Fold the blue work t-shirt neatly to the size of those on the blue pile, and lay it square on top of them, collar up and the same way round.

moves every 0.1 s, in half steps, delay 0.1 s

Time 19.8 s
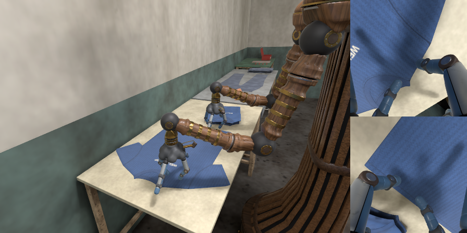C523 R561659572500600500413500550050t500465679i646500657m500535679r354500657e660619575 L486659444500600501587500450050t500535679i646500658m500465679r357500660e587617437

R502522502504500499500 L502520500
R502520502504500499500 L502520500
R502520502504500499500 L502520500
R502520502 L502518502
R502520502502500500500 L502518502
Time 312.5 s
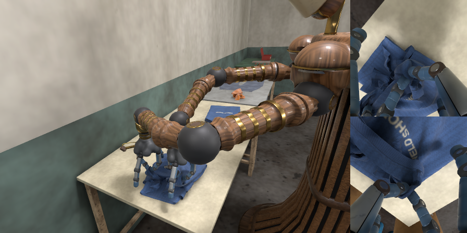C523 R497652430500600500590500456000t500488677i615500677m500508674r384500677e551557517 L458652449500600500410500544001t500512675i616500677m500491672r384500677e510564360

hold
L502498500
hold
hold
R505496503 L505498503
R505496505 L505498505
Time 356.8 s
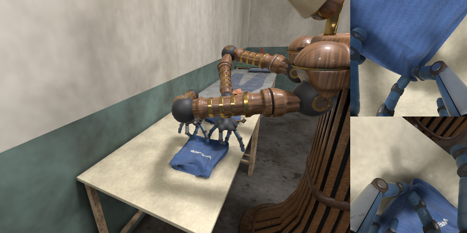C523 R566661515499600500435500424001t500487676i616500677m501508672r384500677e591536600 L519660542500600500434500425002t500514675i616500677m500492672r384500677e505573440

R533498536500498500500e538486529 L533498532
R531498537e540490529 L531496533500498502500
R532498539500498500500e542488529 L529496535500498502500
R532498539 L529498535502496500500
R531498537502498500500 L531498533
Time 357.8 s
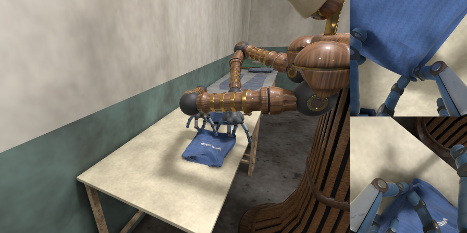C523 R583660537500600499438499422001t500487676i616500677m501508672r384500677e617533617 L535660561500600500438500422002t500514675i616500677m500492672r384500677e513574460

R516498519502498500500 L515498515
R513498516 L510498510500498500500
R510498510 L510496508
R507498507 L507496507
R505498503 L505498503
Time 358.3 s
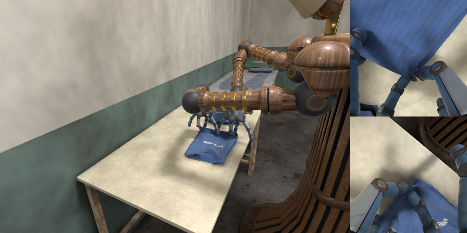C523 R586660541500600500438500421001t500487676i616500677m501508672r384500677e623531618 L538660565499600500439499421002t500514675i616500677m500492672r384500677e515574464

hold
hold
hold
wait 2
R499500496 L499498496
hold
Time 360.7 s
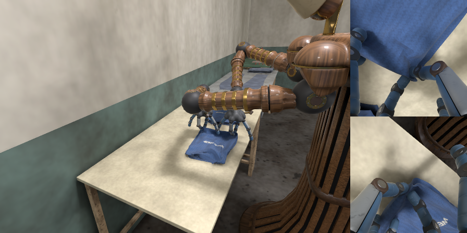C523 R586660541500600500438500421001t500487676i616500677m501508672r384500677e619534622 L538660565499600500439500421002t500514675i616500677m500492672r384500677e515574464

R494498481 L495498483 B500492500
R492498481 L493498483 B500491500
R492498481 L492498479 B500491500
R494500481e480504492 L494498479 B500490500
R492500479e478504490 L494498479500500498500 B500490500
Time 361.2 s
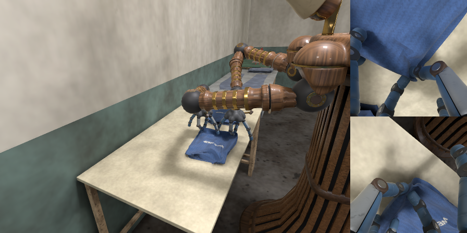C523 R586660541500600500438500421001t500487676i616500677m501508672r384500677e616536624 L538660565499600500438500421002t500514675i616500677m500492672r384500677e515574464

R492498479e480506492 L492498479 B500489500
R492498477e477506488 L492498477 B500488500
R492498477 L492498477 B500488500
R491498475 L489498476 B500488500
R491500473 L489498474 B500488500
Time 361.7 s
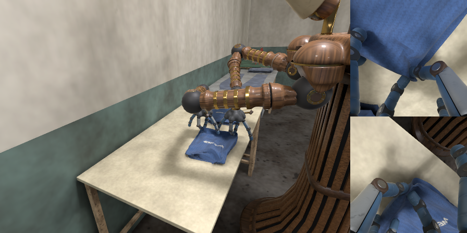C523 R586660541500600500438500421001t500487676i616500677m501508672r384500677e612537626 L538660565500600500439500421002t500514675i616500677m500492672r384500677e515574464

R489500474 L491498473 B500487500
R489498474 L491498475 B500487500
R491498473 L491498475e492494481 B500486500
R491498473 L489498472 B500486500
R491498473 L488498472 B500486500
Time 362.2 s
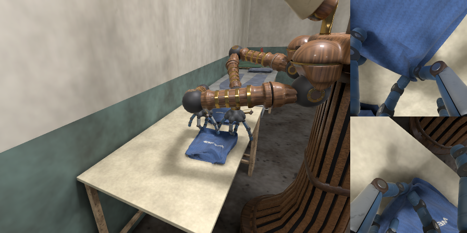C523 R586660541500600500438500421001t500487676i616500677m501508672r384500677e608540629 L538660565500600500439500421002t500514675i616500677m500492672r384500677e516573464

R489500472e474506482 L489500472 B500485500
R486500470e472504479 L488500470 B500485500
R488498470 L488498472 B500485500
R490498469 L488498470 B500484500
R488498470 L488498470 B500484500
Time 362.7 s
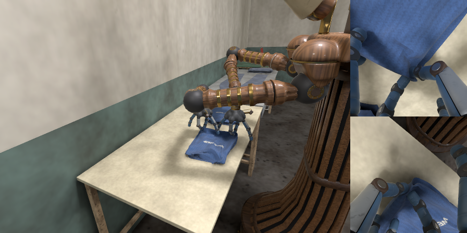C523 R586660541500600500438500421001t500487676i616500677m501508672r384500677e604542631 L538660565500600500438500421002t500514675i616500677m500492672r384500677e517573464

R489500472 L488498470 B500484500
R488500470 L488498470 B500484500
R488498468 L486500470 B500484500
R488498468 L488498470 B500483500
R488500470e477504476 L488498468e495492474 B500483500
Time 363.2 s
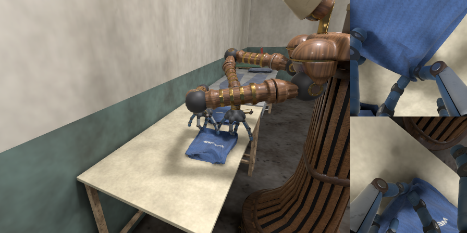C523 R586660541500600500438500421001t500487676i616500677m501508672r384500677e601545633 L538660565500600500439500421002t500514675i616500677m500492672r384500677e520573463

R488500470 L488498470e496490476 B500483500
R488498470 L488498470e497498472 B500483500
R488498468 L488498468 B500483500
R488498468 L486498468 B500483500
R486498470 L486498470 B500483500
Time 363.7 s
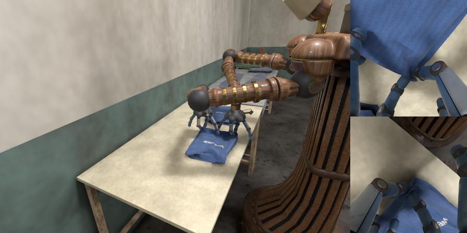C523 R586660541500600500438500421001t500487676i616500677m501508672r384500677e599546634 L538660565500600500439500421002t500514675i616500677m500492672r384500677e523572463

R486500470 L488498470 B500483500
R488500468 L488500468 B500483500
R488498468 L488500468 B500482500
R488498470e483504477 L488498470 B500482500
R488500470e483502473 L488498470e501494471 B500483500
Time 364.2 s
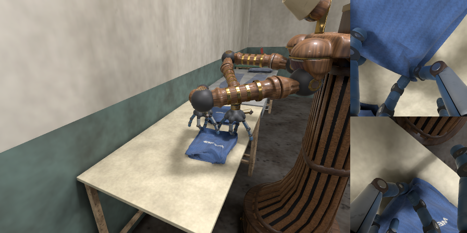C523 R586660541500600500438500421001t500487676i616500677m501508672r384500677e597548635 L538660565500600500439500421002t500514675i616500677m500492672r384500677e527572463

R488498470 L488498470 B500483500
R488498470 L486498470 B500483500
R488500470 L488498470 B500483500
R488498470 L489498472 B500484500
R489498472 L489498472 B500484500
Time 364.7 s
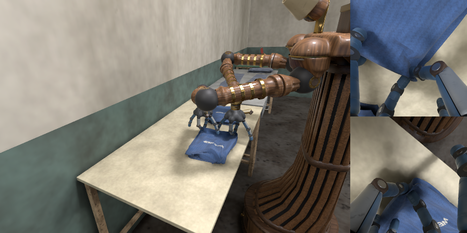C523 R586660541500600500438500421001t500487676i616500677m501508672r384500677e596550636 L538660565500600500439500421002t500514675i616500677m500492672r384500677e531571463

R489500472e488504478 L489498472 B500483500
R488500472e487502474 L488498472e502494479 B500483500
R491498473 L489498472 B500484500
R491498473 L489498472 B500485500
R490498471 L490500471 B500485500
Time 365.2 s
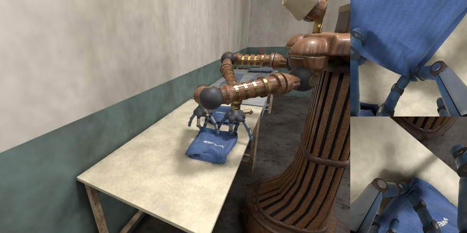C523 R586660541500600500438500421001t500487676i616500677m501508672r384500677e597551637 L538660565500600500439500421002t500514675i616500677m500492672r384500677e536569462

R489498472 L491498473 B500484500
R489498476 L489498476 B500485500
R490498478e492500477 L490498478 B500485500
R491498473 L491498473e504494479 B500485500
R491498475 L491498473 B500486500
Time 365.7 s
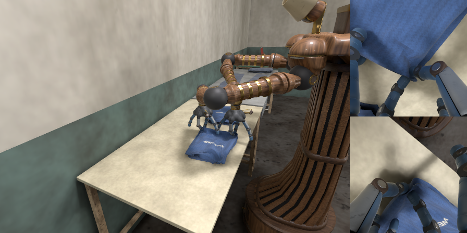C523 R586660541500600500438500421001t500487676i616500677m501508672r384500677e597552637 L538660565500600500439500421002t500514675i616500677m500492672r384500677e541569463

R492498477 L492496477 B500487500
R492500477 L492500477 B500487500
R492498477 L492498479 B500487500
R494498479 L492498479 B500487500
R492498479 L492498479 B500487500
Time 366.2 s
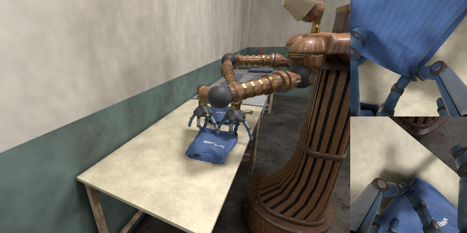C523 R586660541500600500438500421001t500487676i616500677m501508672r384500677e598554638 L538660565500600500439500421002t500514675i616500677m500492672r384500677e546568463

R492500479 L492498481 B500488500
R494500481 L492498481 B500489500
R492498481 L492498479 B500489500
R494498481 L494498481e504496489 B500490500
R495498485 L495496485e504492487 B500490500
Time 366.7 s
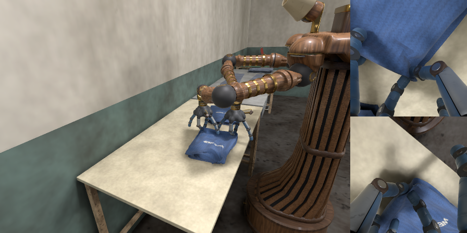C523 R586660541500600500439500421001t500487676i616500677m501508672r384500677e599555638 L538660565500600500439500421002t500514675i616500677m500492672r384500677e550568464

R495498485 L495496485 B500490500
R495498485 L495498485 B500491500
R495498487 L495498487 B500492500
R495498487 L495498487 B500492500
R496498489e497500484 L495498487 B500492500
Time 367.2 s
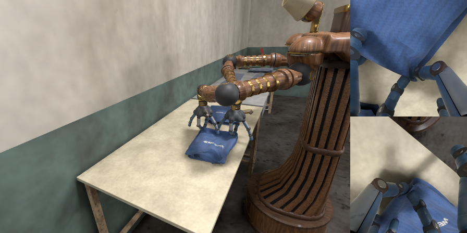C523 R586660541500600500438500421001t500487676i616500677m501508672r384500677e601556639 L538660565500600500439500421002t500514675i616500677m500492672r384500677e554567465

R498498490e498500488 L498498488 B500493500
R498498490e498500488 L498498490 B500494500
R498498490e498500488 L498498490 B500494500
R498498490e497508493 L499498492 B500495500
R499498492e499510494 L499498494 B500496500
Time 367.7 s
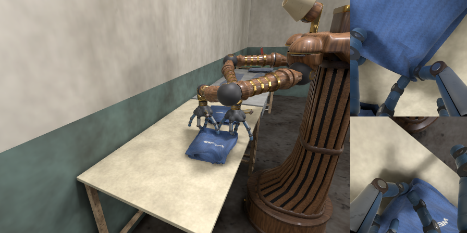C523 R586660541500600500439500421001t500487676i616500677m501508672r384500677e601556639 L538660565500600500439500421002t500514675i616500677m500492672r384500677e556566465

R497500494e499504494 L499498492 B500496500
R499500496 L499500494 B500496500
R501498496 L499498496 B500497500
R501498496 L502498498 B500498500
L502498498 B500498500
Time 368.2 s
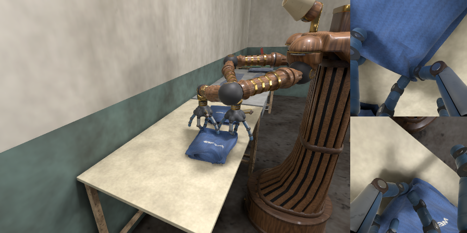C523 R586660541500600500438500421001t500487676i616500677m501508672r384500677e602556639 L538660565500600500439500421002t500514675i616500677m500492672r384500677e557566466

L502498498
R502498500
hold
hold
hold
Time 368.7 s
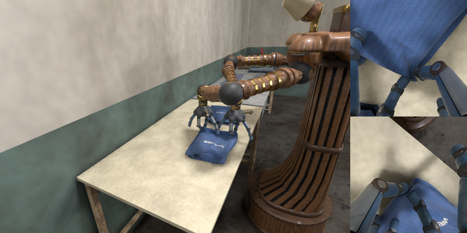C523 R586660541500600500438500421001t500487676i616500677m501508672r384500677e602556639 L538660565500600500439500421002t500514675i616500677m500492672r384500677e558566466

R505496503 L505496503
R505496505 L505494505
R508494509 L507492507
R511490514500498500500 L508490511500498500500
R514486520 L511488514
R515484524500498500500 L514484518500496500500
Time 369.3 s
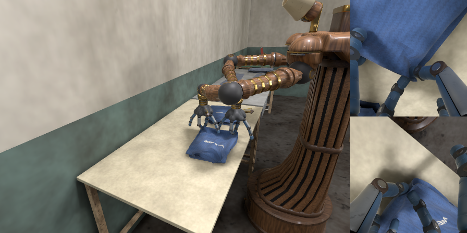C523 R588659544500600500439500421001t500487676i616500677m501508672r384500677e603555642 L539658567500600500439500421002t500514675i616500677m501492672r384500677e557566467

R517484527500496500500 L516482521
R520482533500496500500e508484531 L517480525500496502500
R521480537500496500500e509482535 L518480531500496502500
R524480540500494500500e511482539 L521480535500496500500
R524482542 L521482535500496500500
